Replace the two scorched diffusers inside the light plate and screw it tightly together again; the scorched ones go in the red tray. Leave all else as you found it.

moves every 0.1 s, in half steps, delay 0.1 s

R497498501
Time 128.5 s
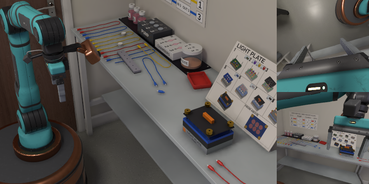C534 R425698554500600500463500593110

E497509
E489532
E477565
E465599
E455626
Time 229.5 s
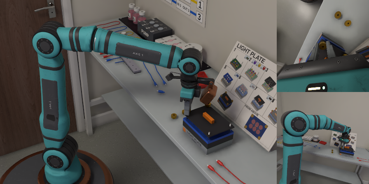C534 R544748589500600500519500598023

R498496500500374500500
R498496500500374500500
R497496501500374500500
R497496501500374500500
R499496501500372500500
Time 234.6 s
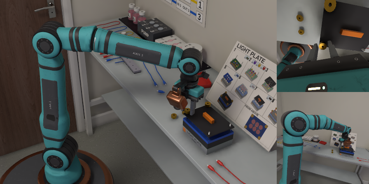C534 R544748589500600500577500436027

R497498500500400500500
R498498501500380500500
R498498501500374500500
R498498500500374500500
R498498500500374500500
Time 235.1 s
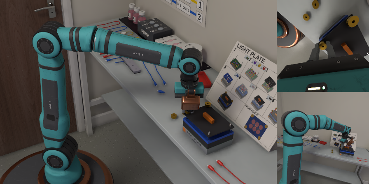C534 R544748589500600500600500507024

R498498499500374500500
R497498501498374499500
R497498500498374499500
R498498501500374500500
R498498501500374500500
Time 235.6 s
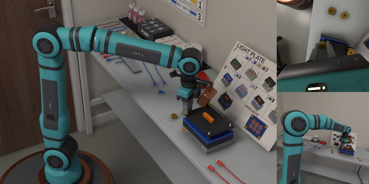C534 R544748589500600500547500589024

R498496501500376500500
R498496500500376500500
R498496502500374500500
R497496501500374500500
R499496502500374500500
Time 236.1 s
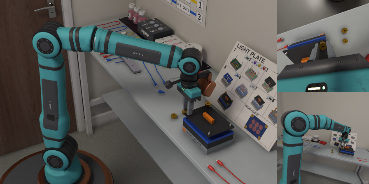C534 R544748589500600500459500591024

R499496501500374500500
R498496501500374500500
R498496501500376500500
R498496500500376500500
R498496502500374500500
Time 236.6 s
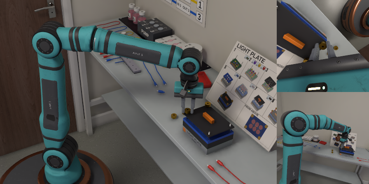C534 R544748589500600500400500503024

R498496502500374500500
R497498501500374500500
R497498501500378500500
R497494500499412501500
R498490501498454501500
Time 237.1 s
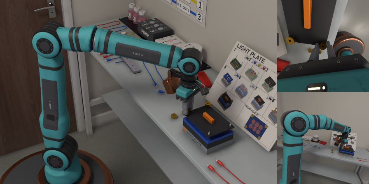C534 R544748589500600500437501423024

R498490501
hold
R496496502
hold
hold
R498474501
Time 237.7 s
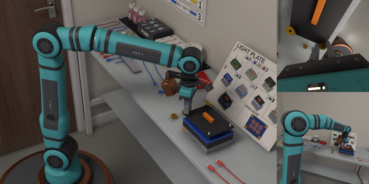C534 R544747589500600500462500407024

R499454503500506500500
R500444511500528500500
R506456524500556500500
R514480544500584500500
R519504561502602499500
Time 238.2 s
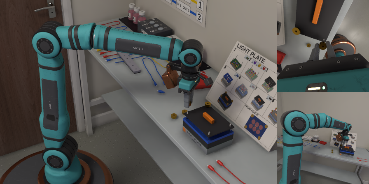C534 R545739590500600500448500415024

R522524570502610499500
R522534571501612498500
R523538568501612498500
R521540567501612498500
R520542566500614498500
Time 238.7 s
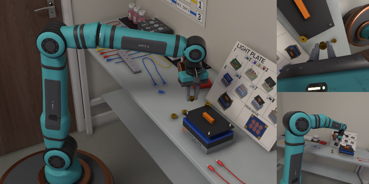C534 R550744605500600500401500484024

R520546564500614500500
R519550561502614500500
R517554556502612499500
R513558546501612497500
R510562537499610499500
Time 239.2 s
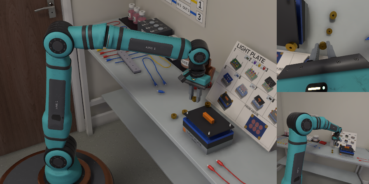C534 R555754618499600500422500562024

R507560525500602500500
R501556516500586500500
R500544508501554498500
R497536504500524498500
R498520500
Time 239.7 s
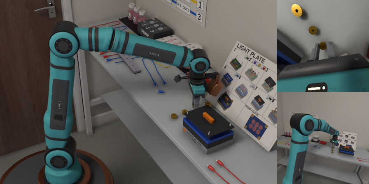C534 R557770625500600500493500600024

hold
R498500500
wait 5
R498500500
hold
hold
R498500500500500500512
hold
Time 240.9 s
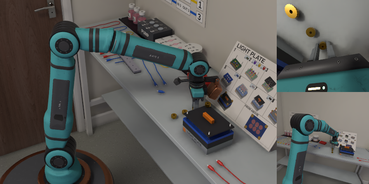C534 R557773625500600500495500600024

hold
hold
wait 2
R498474502
R498450502498506500500
R498432500498536500500
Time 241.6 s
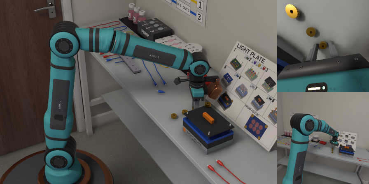C534 R557771625500600500495500600036

R498430498500568500500
R500428496500596500500
R501422494500610500500
R501420491500616500500
R502420487500618500500
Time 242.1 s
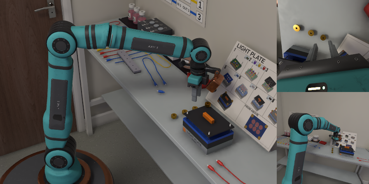C534 R558754624500600500556500583036

R505424481500618500500
R508428475499618502500
R512434466499618502500
R514442456500618500500
R516456448500616500500
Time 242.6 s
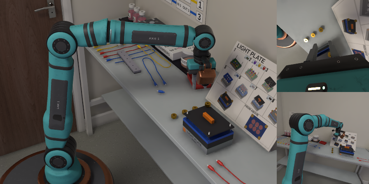C534 R560738618500600500600500502036

R520468440500616500500
R523486438500616500500
R522504439498618501500
R516528448498614501500
R511544461499608501500
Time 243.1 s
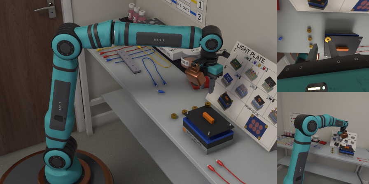C534 R565734604500600500560500420036

R505548480500586500500
R501536492500562500500
R498518500500534500500
hold
hold
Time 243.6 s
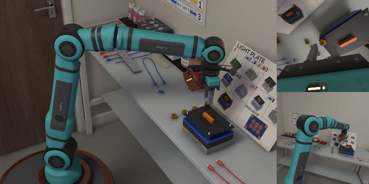C534 R566743600499600500511500401036

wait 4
R496496502
hold
hold
R496508500500500498500
R496520500
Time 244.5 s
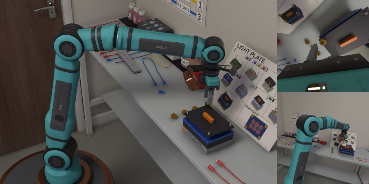C534 R566743600499600500510500400036

R496530500
R498532502
R498522502
hold
hold
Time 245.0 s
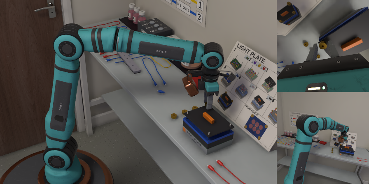C534 R566749600500600501510501400036

hold
R498498502498486500464
R498498500498468500500
R498498502498432500500
R498498502500402500500
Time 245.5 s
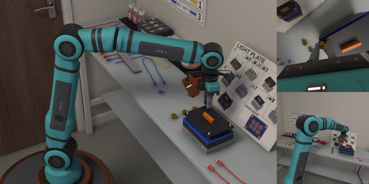C534 R566749600500600500522500403023

R498498501500382500500
R497498501500376500500
R499498502500374500500
R497498503500374500500
R496498502500374500500
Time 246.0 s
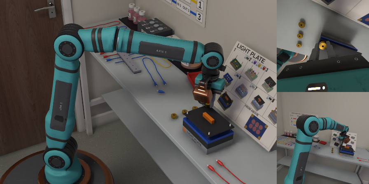C534 R566749600500600500592500461023

R497498503500376500500
R496498502500376500500
R496498502500376500500
R495498503502374501500
R496498503502374501500
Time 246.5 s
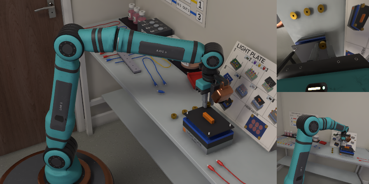C534 R566749600500600500582500557023

R496498502500374500500
R494498502500376500500
R495498503500376500500
R494498501500376502500
R494498502502374502500
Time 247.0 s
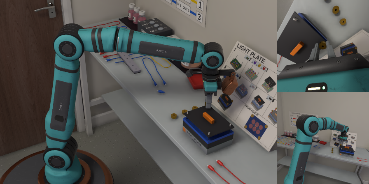C534 R566749600500600500495500600023

R496498501502374502500
R496498500502376501500
R496498500500376500500
R494498500500376500500
R496498501500374500500
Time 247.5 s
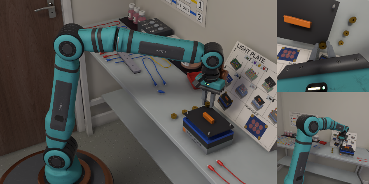C534 R566749600500600500413500549023

R496500500499374503500
R496500501498374502500
R496500500500376502500
R496500499500376500500
R496500500500376500500
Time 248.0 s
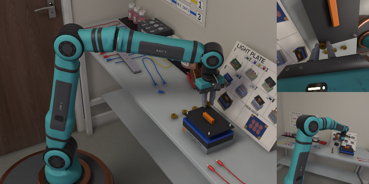C534 R566749600500600500412500452023

R497500501500374500500
R497500500499396501500
R497500499498438501500
hold
hold
